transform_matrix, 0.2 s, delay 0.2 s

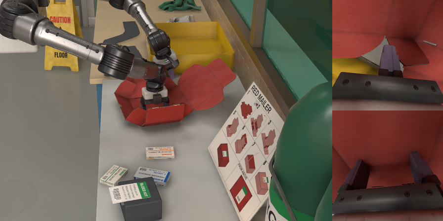R 519 -120 815, 0 0 -100, 98 21 0, 81. L 603 56 889, 34 6 -94, -92 -18 -34, 0. Camera 413 -1868 1827, 8 86 -50, 100 -8 1
right matrix: -0.214 0.977 0.000 0.519 0.977 0.214 0.001 -0.120 0.001 0.000 -1.000 0.815; gripper: 0.081
left matrix: 0.187 -0.923 0.336 0.603 -0.982 -0.176 0.062 0.056 0.001 -0.342 -0.940 0.889; gripper: 0.000

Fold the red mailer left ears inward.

right matrix: -0.217 0.976 0.000 0.516 0.976 0.217 0.001 -0.120 0.001 0.000 -1.000 0.805; gripper: 0.082
left matrix: 0.189 -0.914 0.359 0.558 -0.982 -0.176 0.070 0.045 -0.001 -0.366 -0.931 0.892
